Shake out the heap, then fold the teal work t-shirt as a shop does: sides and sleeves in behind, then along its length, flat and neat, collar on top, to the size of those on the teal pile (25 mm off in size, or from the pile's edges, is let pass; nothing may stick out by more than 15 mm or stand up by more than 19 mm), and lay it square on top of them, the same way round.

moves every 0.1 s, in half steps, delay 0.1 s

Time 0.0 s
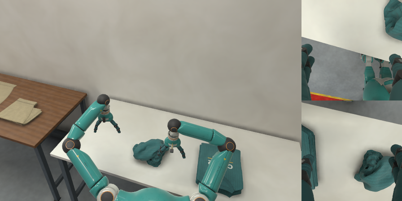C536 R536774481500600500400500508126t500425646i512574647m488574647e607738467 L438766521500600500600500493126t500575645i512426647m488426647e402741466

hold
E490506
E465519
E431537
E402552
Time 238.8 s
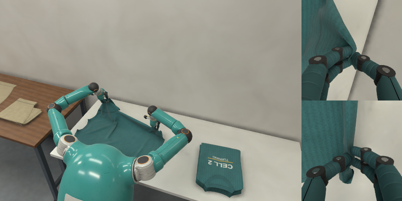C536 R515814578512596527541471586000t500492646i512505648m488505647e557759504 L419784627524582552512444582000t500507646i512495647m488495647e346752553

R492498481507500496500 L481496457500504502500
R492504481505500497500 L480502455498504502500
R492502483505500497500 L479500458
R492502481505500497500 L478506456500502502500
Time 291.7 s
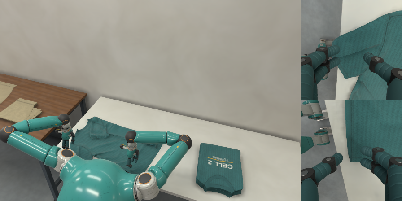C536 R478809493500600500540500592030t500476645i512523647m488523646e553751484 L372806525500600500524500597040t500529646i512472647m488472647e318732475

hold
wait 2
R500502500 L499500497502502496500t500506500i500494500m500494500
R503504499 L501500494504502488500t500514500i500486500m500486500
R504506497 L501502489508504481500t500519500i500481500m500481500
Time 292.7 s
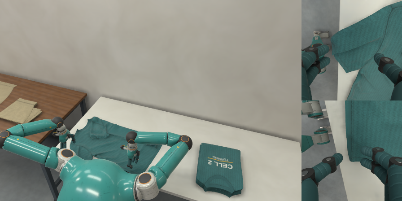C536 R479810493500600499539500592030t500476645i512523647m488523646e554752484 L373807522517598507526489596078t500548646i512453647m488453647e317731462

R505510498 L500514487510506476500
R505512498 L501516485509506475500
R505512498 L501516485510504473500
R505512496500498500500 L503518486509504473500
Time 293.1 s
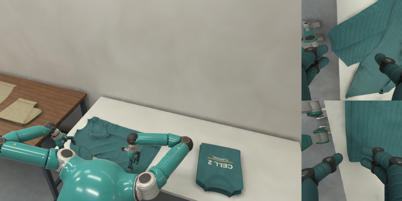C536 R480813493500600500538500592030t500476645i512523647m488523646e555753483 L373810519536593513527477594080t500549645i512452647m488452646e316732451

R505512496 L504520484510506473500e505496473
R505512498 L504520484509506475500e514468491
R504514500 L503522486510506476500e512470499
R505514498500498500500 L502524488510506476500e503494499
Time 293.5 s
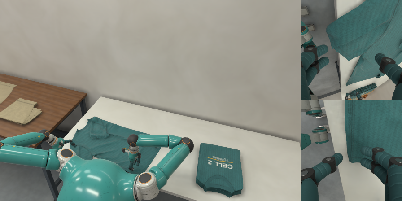C536 R481815492500600500538500593030t500476645i512523647m488523646e556755482 L374814516553583517524465591080t500549645i512452647m488452646e317731445

R504514497 L502524488512506477500e495512493
R506516497 L504528484514504482500e493518492
R506518497 L506532480517504489500e494520490
R506518497 L508538481518504491500e491528491
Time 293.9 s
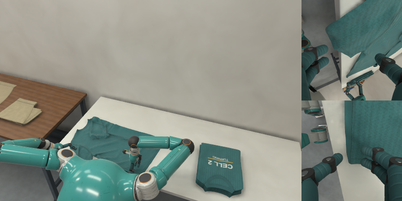C536 R482818491500600500537500593030t500476645i512523647m488523646e557757481 L375819513567571522521454586080t500549645i512452647m488452646e317732444

R506520497 L508540484516504490500e490536493
R505520498 L507540488516504490500e489542494
R505520498 L508538493515504492500e489542499
R503516499 L510534507e488530523
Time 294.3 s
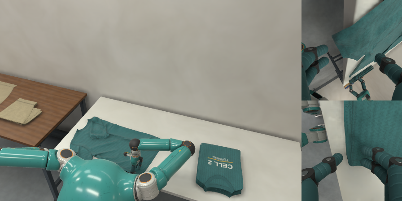C536 R483823491500600500537500593030t500476645i512523647m488523646e558760480 L377828510572563529519442579080t500549645i512452647m488452646e315739442

R503516499 L513530523e488516548
R502516501 L515514533e493500557
R502516501 L514496534e497490548
R500512500 L509480525e502478530
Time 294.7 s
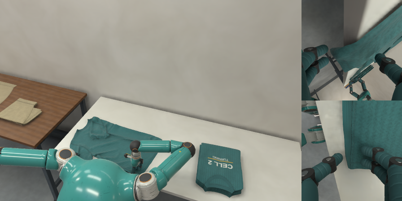C536 R484826491500600500537500593030t500476645i512523647m488523646e559762480 L380834513574561530519439577080t500549645i512452647m488452646e313744450

R500510500 L506470514e506470514
R501508498 L503464506e509464500
R500506500 L501462503e512464495
L500466500
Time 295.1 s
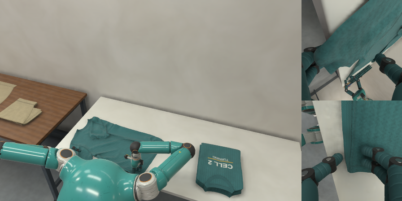C536 R484829491500600500537500593030t500476645i512523647m488523646e559763480 L381828517573561530519439577080t500549645i512452647m488452646e314738454

L500474500
L500486500
hold
hold
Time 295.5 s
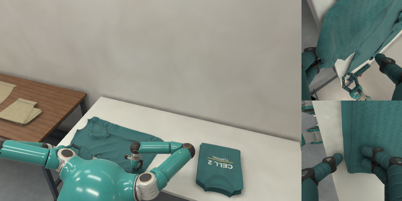C536 R484829491500600500537500593030t500476645i512523647m488523646e559764480 L381822517573561530519439577080t500549645i512452647m488452646e316733452

hold
Rm500501501
hold
L501498503
R500502500
L500500500
hold
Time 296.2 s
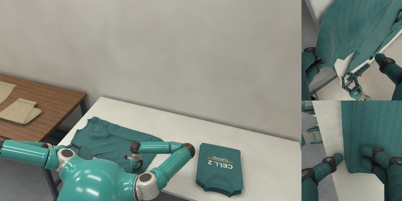C536 R484829491500600500537500593030t500476645i512523647m488523647e559764480 L381822518573561530519439577080t500549645i512452647m488452646e316733452

hold
Rt500501500i500499500m500499500 Lt500498500m500501500
Rt500505500i500495500m500495500 Lt500493500i500504500m500505500
R501504503 L498502499t500494500
R503504504t500505500i500495500m500495500 Li500504500m500505500
R501502503t500505500i500495500m500495500 L497502496t500496500i500505500m500505500
R501502503t500505500i500496500m500495500 Lt500496500i500505500m500505500
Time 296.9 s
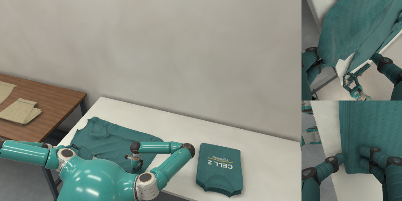C536 R484829491500600500537500593020t500481645i512518646m488518646e559764480 L381822517573561530519439577070t500543645i512456647m488456646e316733452

R501502503t500505500i500496500m500495500 L499502497t500495500i500505500m500505500
R501502503t500505500i500496500m500495500 L498502499t500495500i500505500m500505500
R501502503t500505500i500496500m500495500 L498502499t500495500i500505500m500505500
R501502503t500505500i500496500m500495500 L498502499t500495500i500500499m500505500
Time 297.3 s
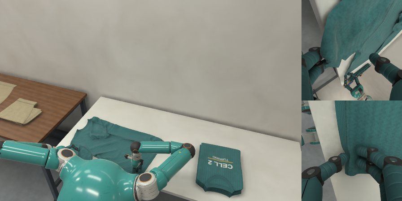C536 R485829492500600500537500593009t500487646i512514646m488513646e559764480 L380823517573561530519439577060t500538645i512461647m488462646e316733452

R501502503t500505500i500496500m500495500 L499502497t500495500m500505500
Rt500505500i500496500m500495500 L497502496t500495500i500499500m500505500
R502504501t500506500i500496500m500494500 Lt500495500m500505500
Rt500506499i500495500m500494499 L498502499t500495500m500505500
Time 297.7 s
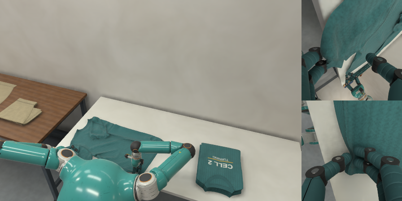C536 R485829492500600500537500593001t500491646i512510647m488509647e559763480 L380823516573561530519439577051t500532645i512461646m488468646e316734451

Rt500502499i500494500m500498499 L498504499t500495500m500505500
L498504499t500495500m500505500
Rt500507497i500496498m500495498 L499502497t500495500m500505500
Rt500513494i500493496m500491496 L499502497t500495500m500505500
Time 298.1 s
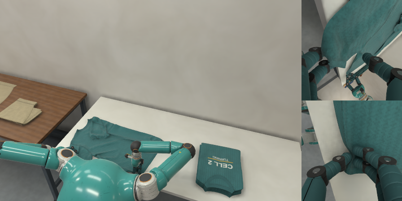C536 R485829493500600500537500593000t500491647i512508648m488508647e559763480 L380824516573561530519439577042t500526645i512461647m488473646e315734451

Rt500518491i500489494m500487494 L498504495t500495500m500505500e501496503
Rt500519491i500487494m500486494 L498504495t500495500m500505500e502494505
L500504496t500496500m500505500e502496505
L500504496t500496500m500505500e501498503
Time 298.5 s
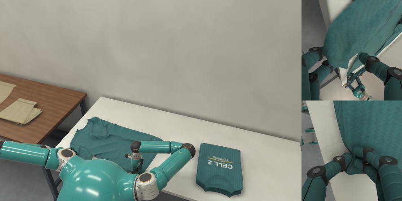C536 R485829493500600500537500593000t500492646i512509647m488508647e559763479 L379824515573561531519439577033t500520645i512461647m488479646e316733452

L498504495t500496500m500505500
L498504495t500496500m500505500
L499504497t500496500m500505500e501498503
L499504497t500496500m500505500e501496507
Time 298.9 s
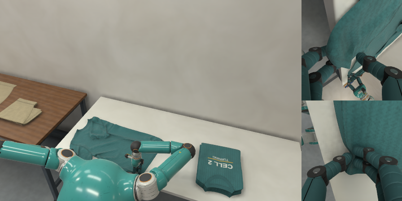C536 R485829493500600500537500593000t500492646i512509647m488508647e559763480 L379825514573561530519439577025t500515645i512461647m488485647e316733452

L500504496t500496500m500505500e502496505
L500504496t500496500m500505500e501498503
L500504496t500496500m500505500
L498502495t500496500m500505500
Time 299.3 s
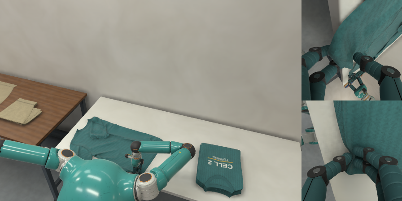C536 R485829493500600500537500593000t500492646i512509647m488508647e559764480 L379826513573561530519439577018t500510645i512461647m488491647e316732453

L499502497t500496500m500505500e501496503
L499502497t500496500m500506500e502496505
Lt500495500m500506499
Lt500494500
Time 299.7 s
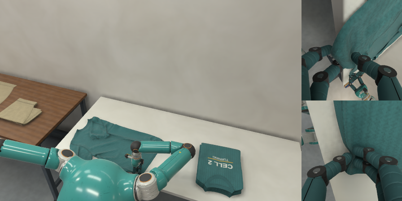C536 R485829493500600500537500593000t500492646i512509647m488508647e559764480 L379827512573561530519439577013t500507646i512461647m488494648e316732453

Lt500495497i500504499m500506497
Lt500489494i500509499m500512495
Lt500484491i500514498m500517492
Lt500483491
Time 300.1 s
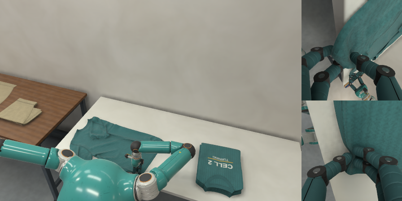C536 R485829493500600500537500593000t500492646i512509647m488508647e559764480 L379827512573561530519439577008t500505646i512466646m488494648e316732453

Li500507499m500517492
Lt500484492i500504500m500518492
hold
Li500505501
hold
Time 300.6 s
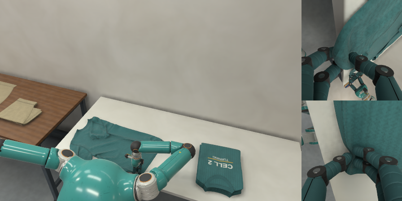C536 R485829493500600500537500593000t500492646i512509647m488508647e559764480 L379827512573561530519439577001t500503645i512476645m488494648e316732453

Li500505501
Li500505501
Li500505501
Li500505501
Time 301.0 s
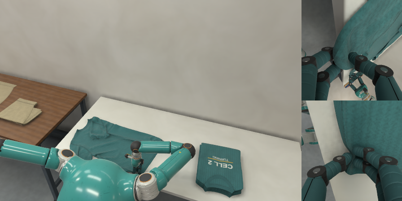C536 R485829493500600500537500593000t500492646i512509647m488508647e559764480 L379827512573561530519439577000t500502645i512481646m488494648e316732453

Li500505501
Li500505500
Li500505500
Li500506500
hold
Li500506499
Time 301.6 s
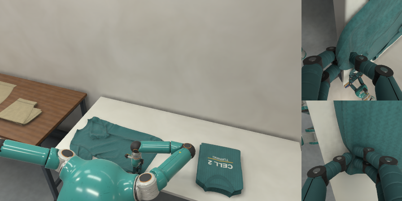C536 R485829493500600500537500593000t500492646i512509647m488508647e559764480 L378827512573561530519439577000t500502645i512486649m488494648e316732453

L503500504
R500502500 L504498505
R500496500497500501500 L505486507497500501500
R502486501 L508470511493500505500
R504476505495502502500 L510454515489500508500
R503470506492502503500 L511444517484500510500
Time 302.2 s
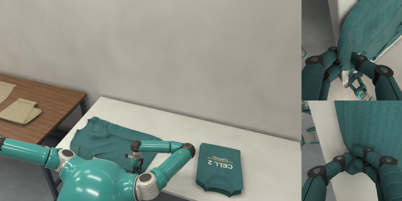C536 R485828493500600499537501593000t500492646i512509647m488508647e559763479 L379823513572563529520441579000t500502645i512489648m488494648e318728454

R504470509492502503500 L514444521483500511500
R506470510494502503500 L516446526483500511500
R507474513493502505500 L517446532485500512500
R506476514491502504500 L517446536485500515500
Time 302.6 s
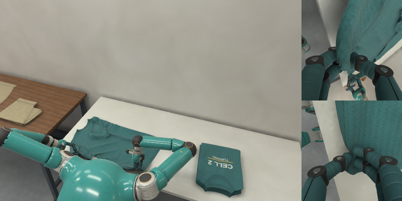C536 R486821494498600493538507592000t500493646i512509647m488508647e560759478 L382812518566572520524453585000t500502645i512489648m488494649e325716457

R507478517492502503500 L520450540484500517500
R509480521492502503500 L521454545484500517500e528474537
R511484522491500504500 L524460549485500515500e513492541
R511488522491500504500 L524468549485500515500e502506548
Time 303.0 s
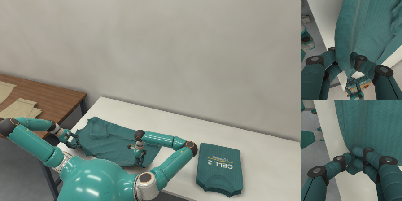C536 R488816498495599487539514591000t500493646i512509647m488508647e561757478 L386801526557582511529467590000t500502645i512489648m488493649e333707464

R509492521492502503500 L522476548486500518500e498514555
R508494523494502503500 L523482551490502519500e498522560
R510494523494500503500 L525486552491502518500e500528568
R511494522492500503500 L525486552491500518500e508528570
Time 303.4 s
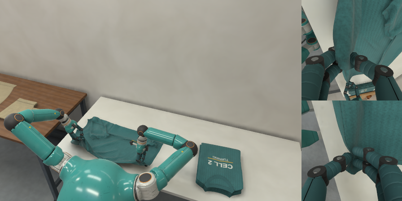C536 R490814503492598481540520590000t500493646i512509647m488508647e561757477 L390796536545589502534480592000t500502645i512489648m488493649e333710476

R508494523494502503500 L524486549491500518500e519518567
R509498521494502503500 L523490546492502516500e532512564
R509498521495500502500 L524490549492502516500e552496561
R511498522494500503500 L527494552491502518500e568490563
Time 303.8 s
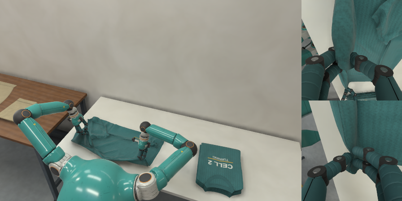C536 R492813507489597476540526588000t500493646i512509647m488508647e560758478 L395793547533594495537492593000t500502645i512489648m488493649e337714490

R509498521494500503500 L527496548492502516500e565496557
R509500518 L522500536494502511500e549504544
R503500511497500501500 L511500522497502505500e529506527
L504500509499500502500e511504510
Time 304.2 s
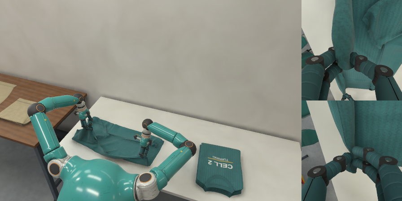C536 R494813512488595472539531587000t500493646i512509647m488508647e559758479 L400792557522597488538503592000t500502645i512489648m488493649e350713502

Le503502504
hold
hold
hold
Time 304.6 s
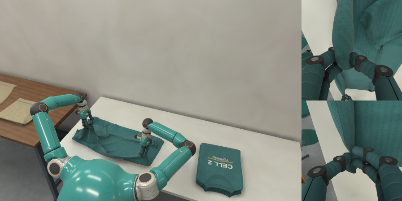C536 R494813512487595472539531587000t500493646i512509647m488508647e559758480 L400792558521597488538503592000t500502645i512489648m488493649e352714503

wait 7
R499500497 L498500495 B502500500
R497500492 L497500492 B504500500
R497500489 L497500489 B506500500
R494502486 L494500486 B508500499
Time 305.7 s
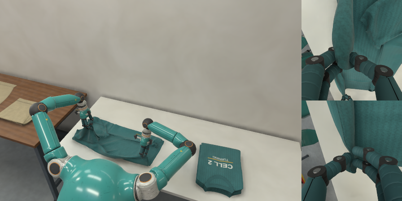C536 R494813512487595472539531587000t500493646i512509647m488508647e559758480 L400792557521597488538503592000t500502645i512489648m488493649e351713503

R493500483 L492500480 B510500499
R493500478 L490502477 B512500500
R492500476 L491500475 B513500500
R489502474e505492496 L489500474499500502500 B514500499
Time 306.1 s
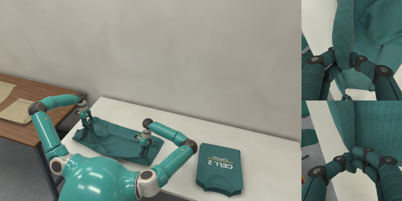C536 R494813512487595472539531587000t500493646i512509647m488508647e562758483 L400792557521597488538503592000t500502645i512489648m488493649e348714505

R488500471 L490500472 B515500499
R491500470 L488500471 B515500499
R490500472 L489500469 B516500499
R490500472 L487500468 B516500499
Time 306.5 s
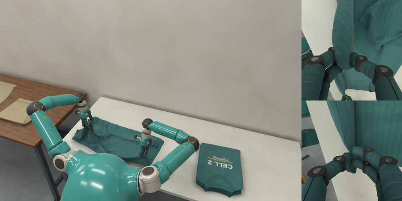C536 R494813512487595472539531587000t500493646i512509647m488508647e565757487 L400792557521597488538504592000t500502645i512489648m488493649e345715507

R490500472 L488500471 B515500500
R490500472 L490500472 B514500500
R491500475 L490500472 B513500499
R491500478 L491500478 B512500499
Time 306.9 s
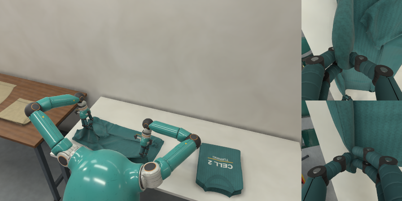C536 R494813512487595472540531586000t500493646i512509647m488508647e568757493 L400792557521597488539504592000t500502645i512489648m488493649e340719509

R494500481 L494500481 B510500499
R495500484 L494500486 B508500500
R495500488 L495500488 B506500500
R497500494 L496498491 B504500500
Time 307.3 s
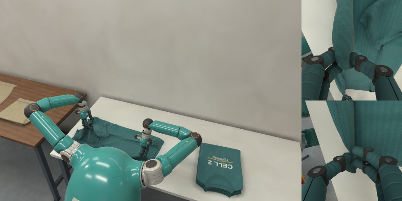C536 R494813512487595472540531586000t500493646i512509647m488508647e570757496 L400792558521597487539504592000t500502645i512489648m488493649e337722512

R499500497
L499500497
hold
hold
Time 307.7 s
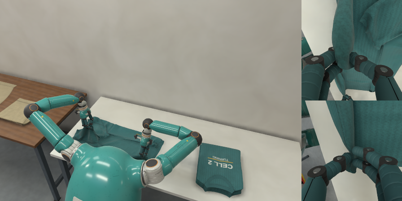C536 R494813512487595472540531586000t500493646i512509647m488508647e570757497 L400792557521597487539504592000t500502645i512489648m488493649e337722512

hold
hold
L501500503
R502500505497500501500 L505502512
R505502512 L510506521497500501500
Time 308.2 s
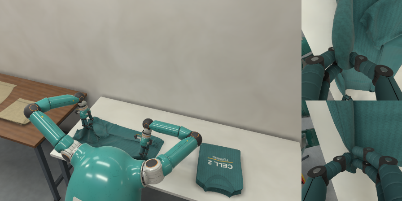C536 R494813512487595471540531586000t500493646i512509647m488508647e570757497 L400792558521597487539504592000t500502645i512489648m488493649e337722512

R510506516495500502500 L516510535495500502500
R510508519494500503500 L522514545495500502500
R510508521493500505500 L525520547495502502500
R510508521492500503500 L524522546495502502500
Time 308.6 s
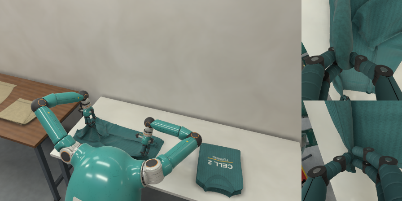C536 R496814516485593467539536585000t500493646i512509647m488508647e570759497 L404795566519597484539508592000t500502645i512489648m488493649e346717518

R510510521492500503500 L520524544e548502543
R508512520494500503500 L519526541497500501500e537516542
R507512517494500503500m500486494 L517530538495500502500e535522541
R508514515494500503500 L515532537495500502500e535526541
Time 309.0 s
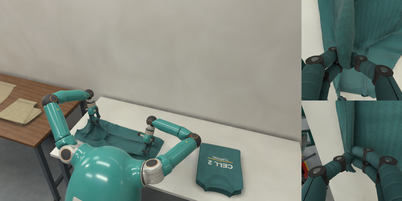C536 R497816520483591462538542583000t500493646i512509647m488508647e570761498 L408800575517596480540512591000t500502645i512489648m488493649e358717528

R508516515495500502500 L516536535495502502500e533530540
R506518514495500502500 L515540532496502503500e536530539
R506520514495500502500 L514544530496502503500e531536536
R506522514494500503500 L514544530495500502500e530540533
